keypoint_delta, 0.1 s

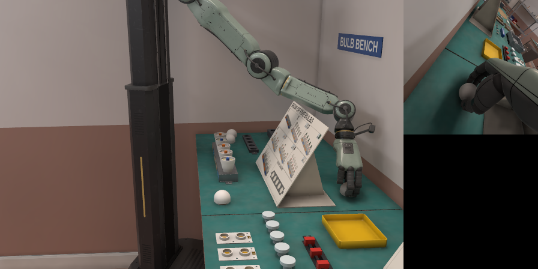R 498 566 1285, 2 99 14, -15 14 -98, 48, tips 20 22 148, 31 89 150, 8 90 150, -13 48 77. Base. Camera 593, 0 28 96, 100 2 0

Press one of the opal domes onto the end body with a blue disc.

R498486502496502486503498515t501513498i499495499m500494499r500500498 B500500500
